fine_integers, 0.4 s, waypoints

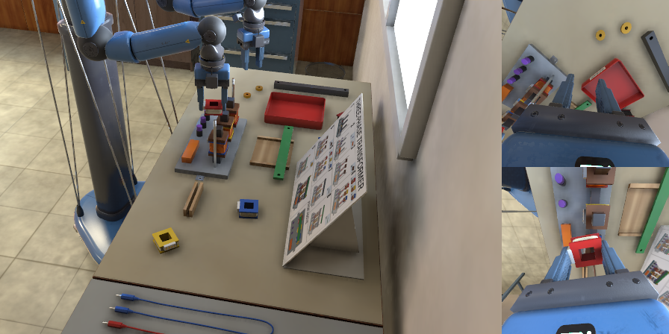R 397 -94 958, 0 1 -100, 89 45 0, 55. L 379 211 957, 0 0 -100, 61 79 0, 42. Base. Camera 994 -1166 1672, -32 73 -61, 90 43 4
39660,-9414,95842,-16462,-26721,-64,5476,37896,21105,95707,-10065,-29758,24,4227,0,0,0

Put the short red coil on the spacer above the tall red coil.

39674,-9414,95873,-16461,-26720,-69,4524,37910,21099,95700,-10064,-29757,22,4227,943,-2057,1981
